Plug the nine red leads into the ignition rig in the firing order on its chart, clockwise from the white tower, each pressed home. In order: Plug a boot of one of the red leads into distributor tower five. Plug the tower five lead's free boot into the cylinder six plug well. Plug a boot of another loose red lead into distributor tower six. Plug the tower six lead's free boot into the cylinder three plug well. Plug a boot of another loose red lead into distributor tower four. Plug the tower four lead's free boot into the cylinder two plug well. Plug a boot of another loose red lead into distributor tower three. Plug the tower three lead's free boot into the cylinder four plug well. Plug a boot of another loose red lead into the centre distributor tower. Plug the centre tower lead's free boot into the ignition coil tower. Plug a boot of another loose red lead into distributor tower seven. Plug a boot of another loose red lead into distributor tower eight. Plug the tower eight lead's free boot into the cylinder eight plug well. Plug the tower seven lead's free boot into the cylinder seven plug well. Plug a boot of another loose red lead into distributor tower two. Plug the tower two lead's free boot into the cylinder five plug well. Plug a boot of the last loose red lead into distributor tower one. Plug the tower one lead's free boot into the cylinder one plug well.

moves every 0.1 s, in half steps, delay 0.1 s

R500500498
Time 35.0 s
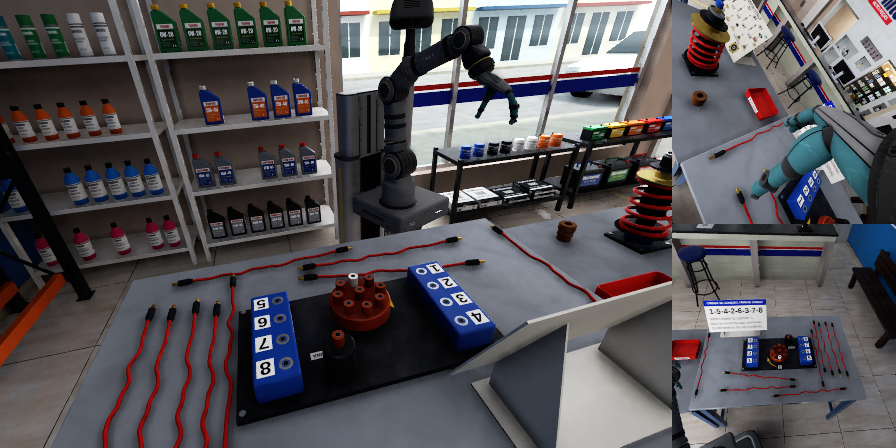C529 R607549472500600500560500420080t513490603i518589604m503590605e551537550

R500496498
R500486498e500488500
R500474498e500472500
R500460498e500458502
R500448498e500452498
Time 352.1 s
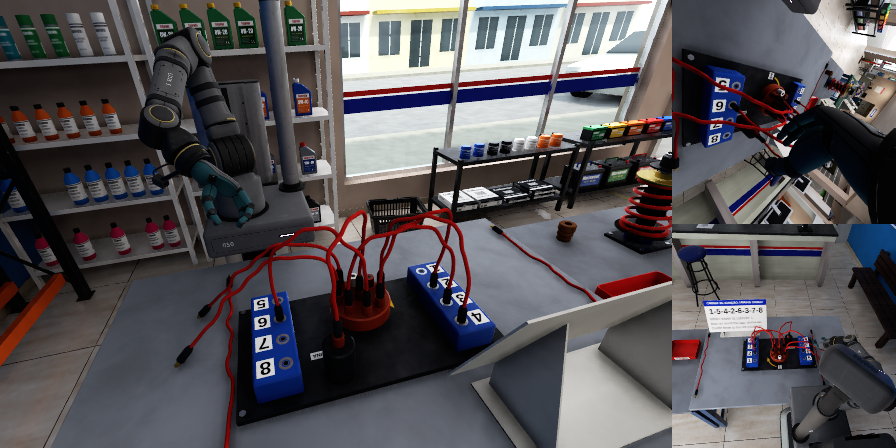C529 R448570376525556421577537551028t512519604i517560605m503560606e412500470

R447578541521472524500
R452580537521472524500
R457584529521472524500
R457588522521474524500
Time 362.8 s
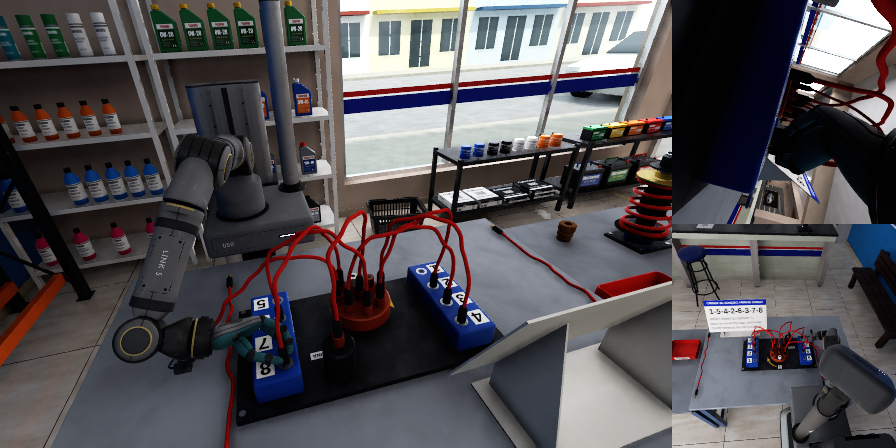C529 R472616341578550462552481583008t504530602i516550605m502552606e438546394

hold
R500508496
hold
hold
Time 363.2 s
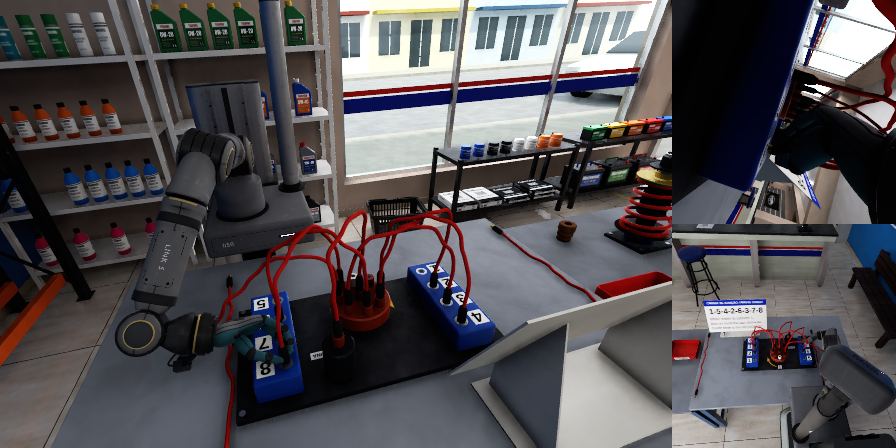C529 R472616341577550460552486584008t504530602i516550605m502552606e439544394

R502504498491502507500
R504500498483502512500t509519493i501487495m501491496
R504498498483500512500t503507499i500496499m500497499
R502500498t499500500i499501500m500501500
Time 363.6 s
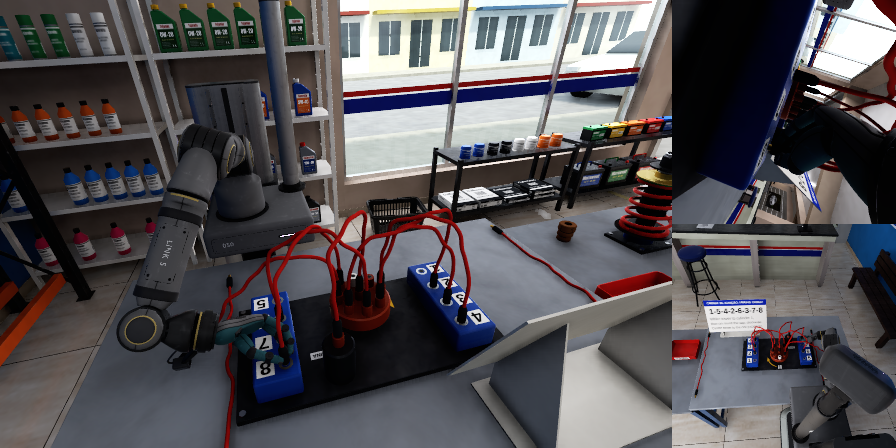C529 R472616341575551458553492584008t505529603i517550605m503551606e440541395

Rt498500499i499501500m500502500
Rt499500499i499502500m500503500
Rt500499499i500502500m500503500
Rt502495500i500505500m500506500
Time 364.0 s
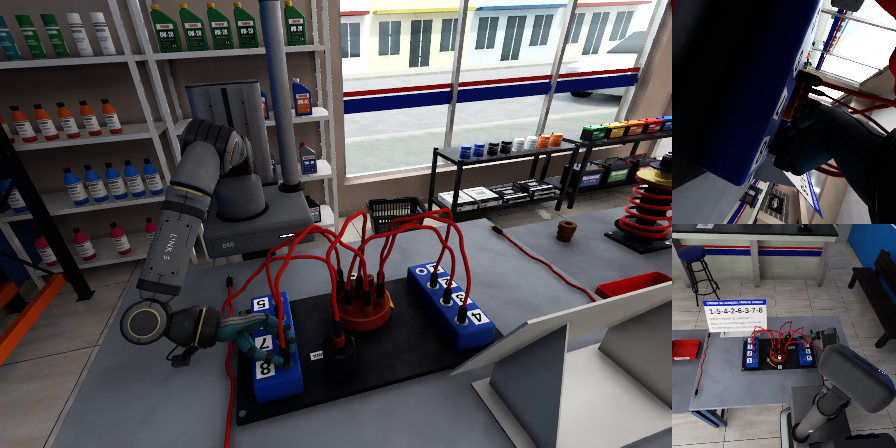C529 R472616341573552456553497585013t504527603i516552605m502554606e441540396

Rt505491501i501509500m501506499
Rt506493502i501507500
Rt505496501i501503500m501502499
R496498502t504499501
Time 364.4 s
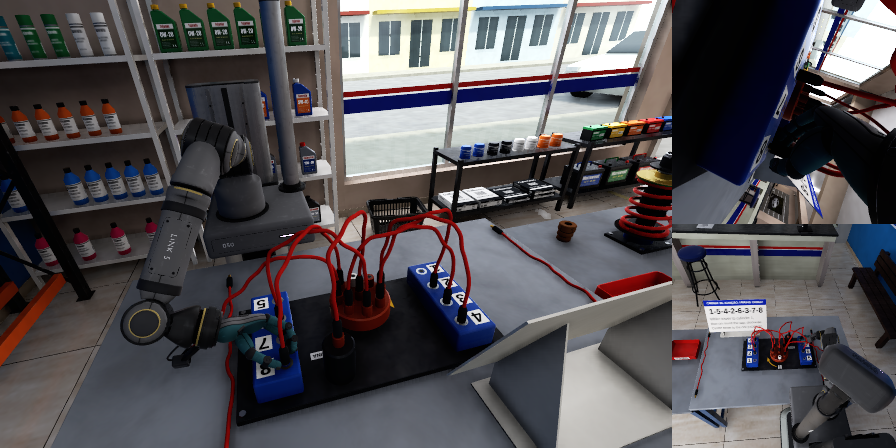C529 R472616341573552456553497585027t508520604i517560605m503560606e441540396

R483484510
R466468520m500499500
R453450529
R448442531
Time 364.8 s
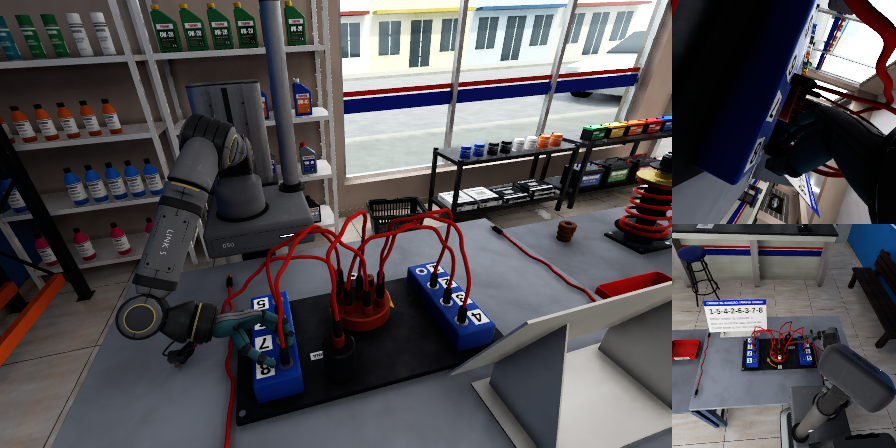C529 R469614343573552456553497585028t512519605i517560605m504560605e440537397

R453442529
R461450524
R476470516
hold
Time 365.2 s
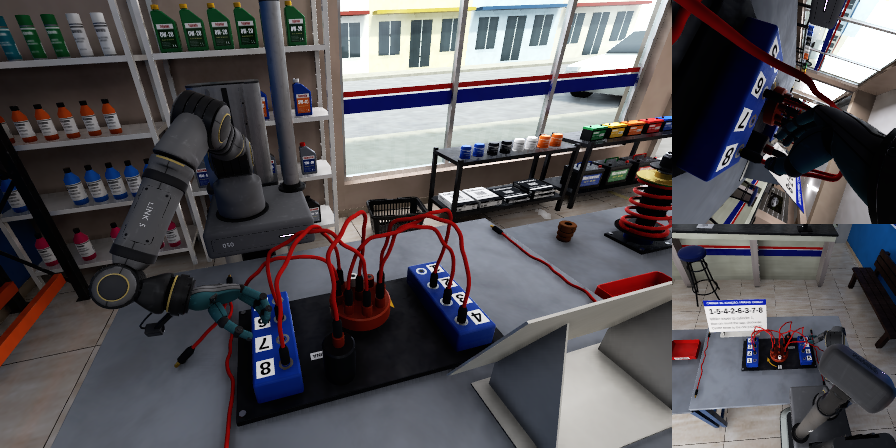C529 R461603348573551455554497584028t512519605i517560605m504559605e438528401

R498498500
hold
hold
hold
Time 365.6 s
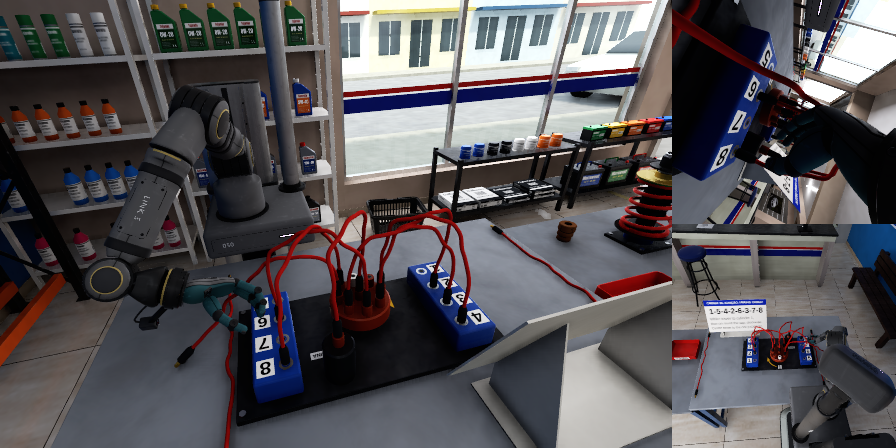C529 R459602349573552456553497585028t512519605i517560605m504559605e437527402

hold
R515520492494500495500
R532540481489500491500
R545554473487500489500
R547552471487500489500
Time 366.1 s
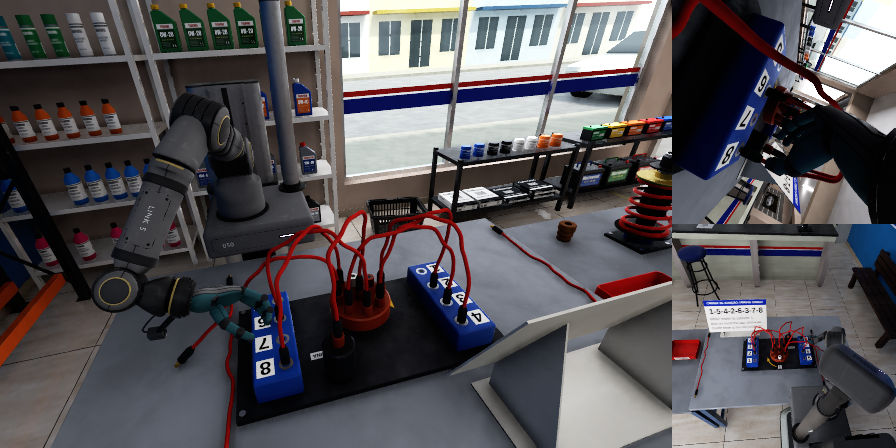C529 R463606346575547454553499585028t512519605i517560605m504559605e438530400

R545544473491500493500
R537532478492500495500
R524518486
hold
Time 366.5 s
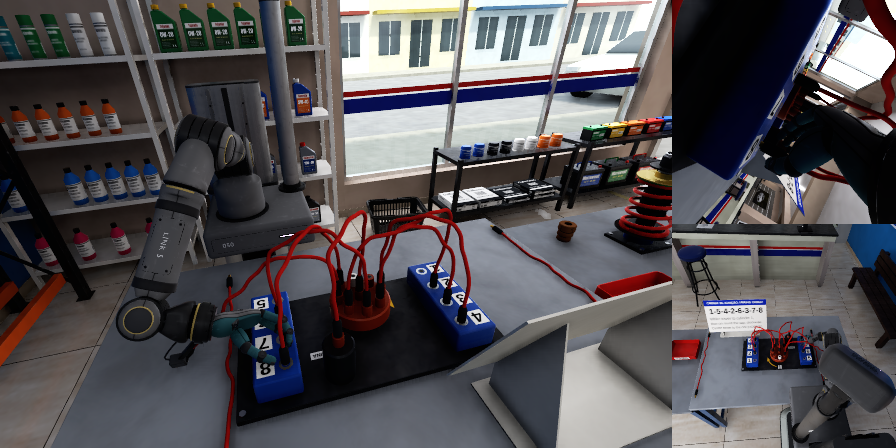C529 R471614342578541452552501585028t512519605i517560605m504559605e439538396

hold
hold
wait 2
Rt501506500i500495500m500495500
hold
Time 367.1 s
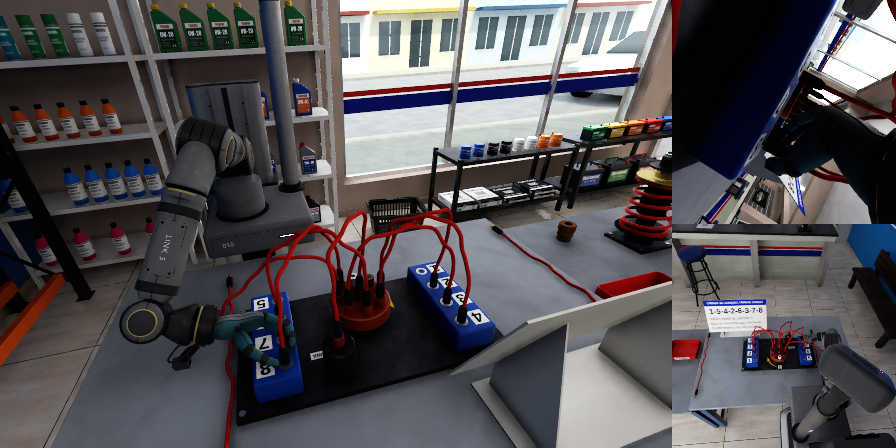C529 R472614341578540451553501585028t512519605i517560605m504559605e439539396

Ri501495500m500495500
Rt500505500i501495500m500495500
Rt500505500i500495500m500495500
Rt500505500i500495500m500495500
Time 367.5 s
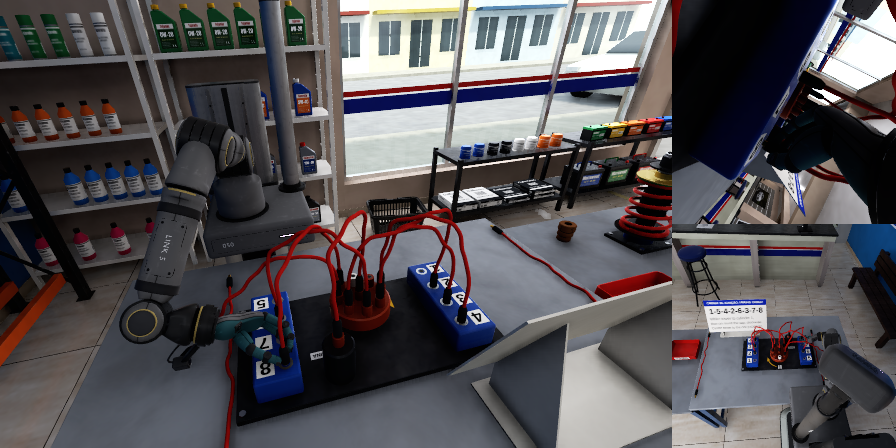C529 R472614341578540451553501585014t513526605i518553605m504553606e439539396

Rt500500499i500495500m500500499
Rt500506498i500497499m500498499
Rt501515495i499492497m500495498
Rt502523492i499488495m500492497
Rt502524490i499486494m500492496
Rm501491496
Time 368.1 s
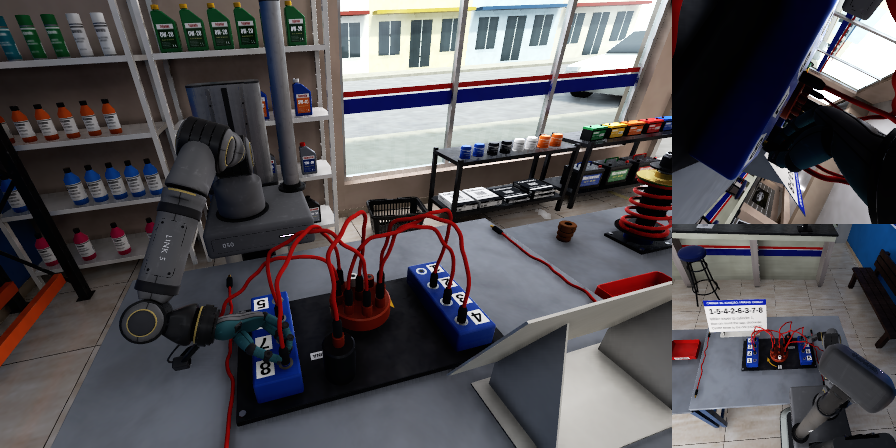C529 R472614341578540451553501585009t513528604i518550605m503551605e439539396

hold
Rt502522491
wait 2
R500500498511500493500t503526488i499484493m500490495
R501500494519500488500t503527487m500489495
R499504492526500485500
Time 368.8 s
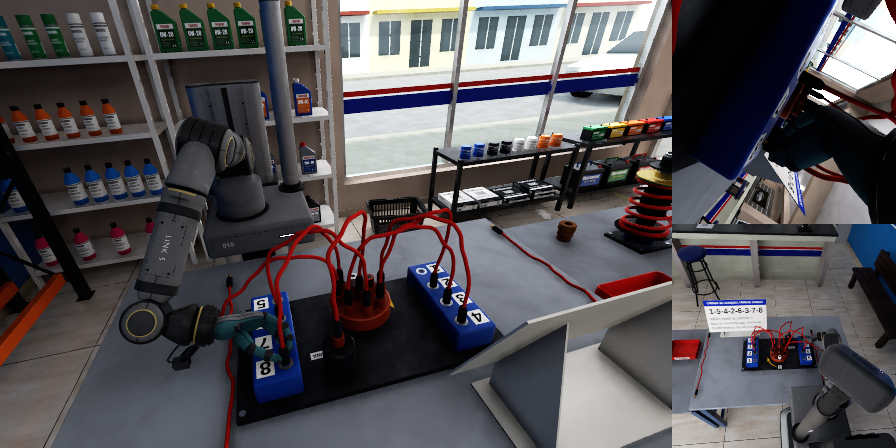C529 R472614341578540452553499585009t513529604i518550605m504551605e439540396

R499510494524500484500i499483493
R501514494517500488500t504526488
R503518494511500493500m500487494
R501520494
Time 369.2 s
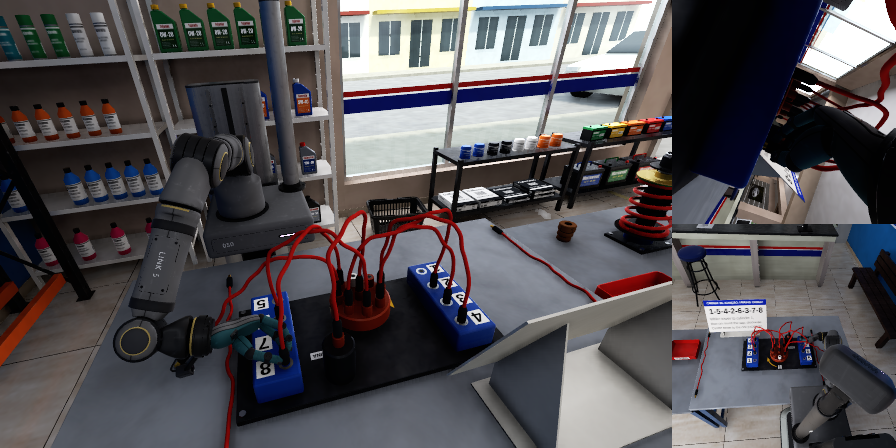C529 R472615341582539458551482584008t510530604i522547605m504553606e435546393

R499520494t509526488i494487494m501485493
R498518496
R498514498t507526488i494488494m501487495
R500512500496502504500
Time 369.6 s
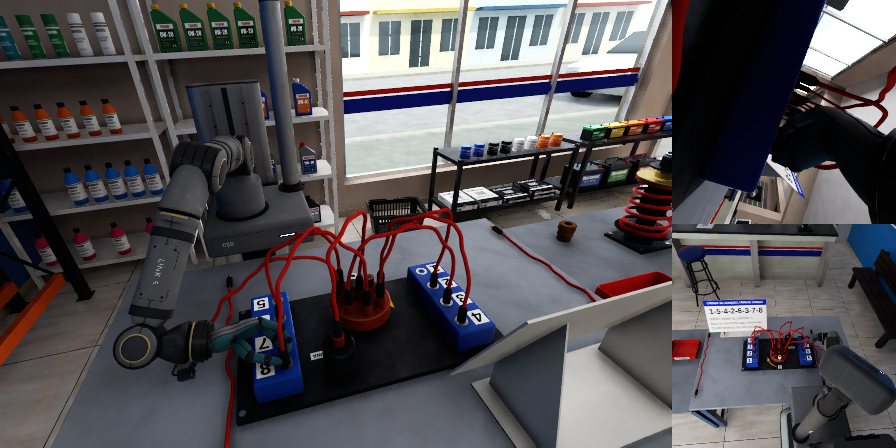C529 R471616341583539460551479584007t509530604i521547604m504553606e435549393

R502510500493502507500
R504506500489500509500t509524489i498485493
R506504499487500511500
R506502497489500507500
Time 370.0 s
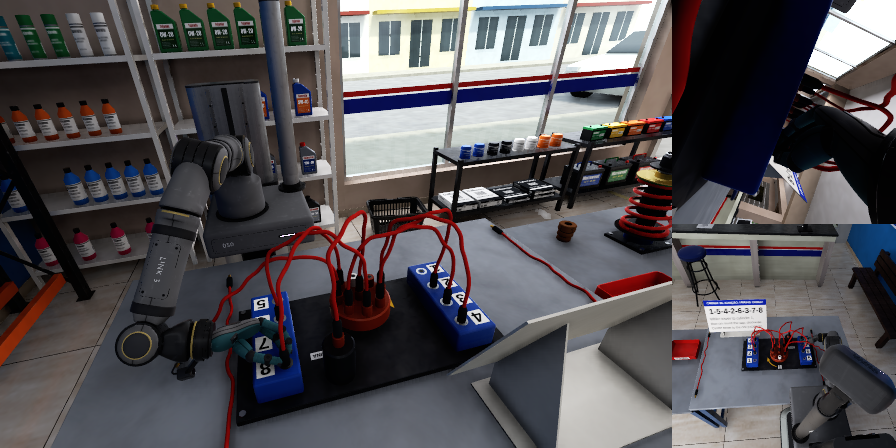C529 R471617341581540458552484584007t506531603i517548604m504553606e436547393

hold
hold
hold
R506500497489500507500t509526489i501484493m500489495
R506498499483500512500t507520492i501487494m500492496
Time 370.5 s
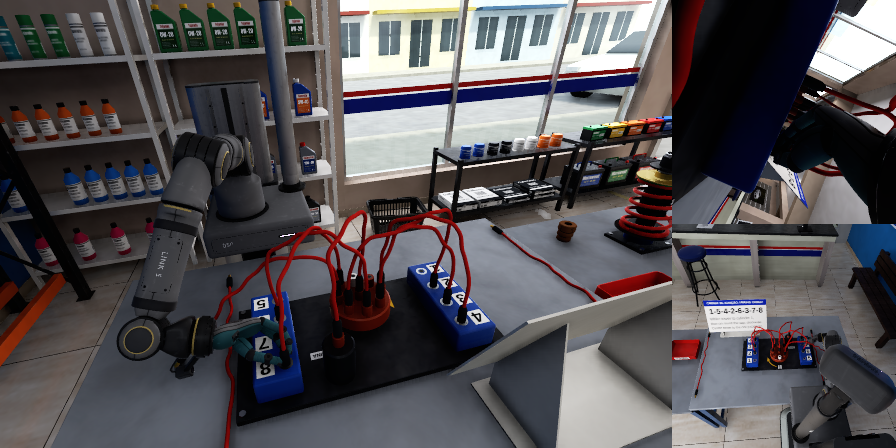C529 R471617342580540456552489585007t506530603i515548604m504552606e436545394

R506498499483500510500t502507498i501496498m500497499
R506498497t500500499i501500500m501501500
R506494497496500502500t499500499i500501500m501502500
R504488496t506504500i502503501m500498499
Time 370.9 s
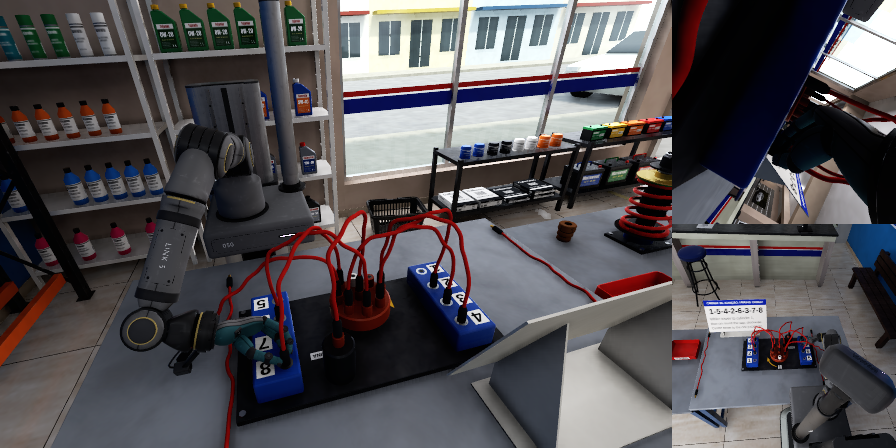C529 R471617342578541453552499585010t507528604i516548604m503552606e438542395

R504486496t507510499i502499500m500495498
R502488498500500500500t505510498i501496499
R502496498507500495500t500510497i500494498
R502502496515500490500t499511497i500493498m500495498
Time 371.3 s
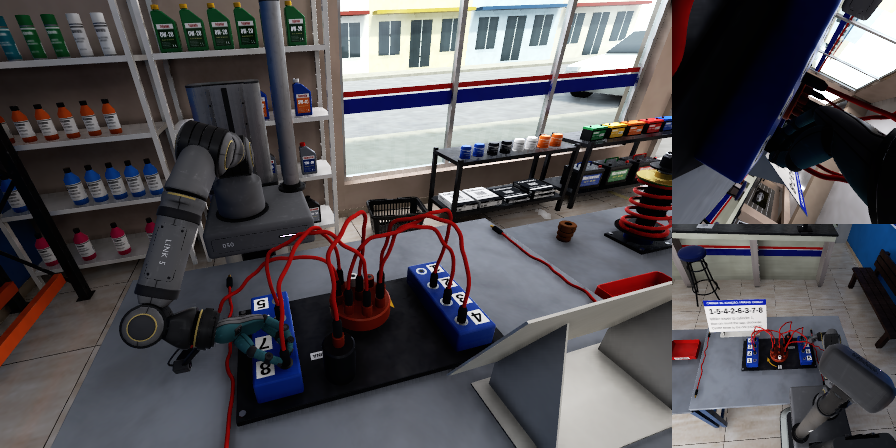C529 R472616341578541452552500585011t512528605i518551605m504552606e439541395

R501508494520500486500t498512496m500494498
R499510492519500488500t499513496i500493498
R499512494513500491500i499492497m500493497
Rt501513496i499491497m501492497
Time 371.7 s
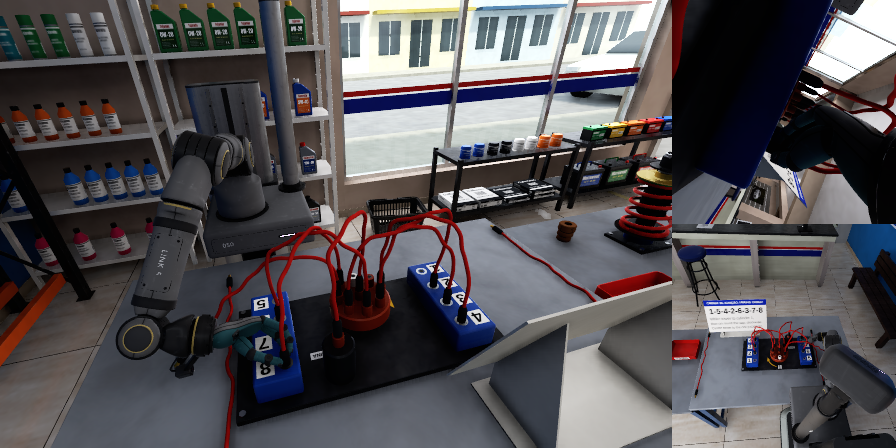C529 R472616341581540457552487585010t510529604i518551605m503553606e436546394

R498510498t502514495i499490496m501490496
R498508500500502502500
R500508500498502504500t503516495i500489496
R502506500493502505500
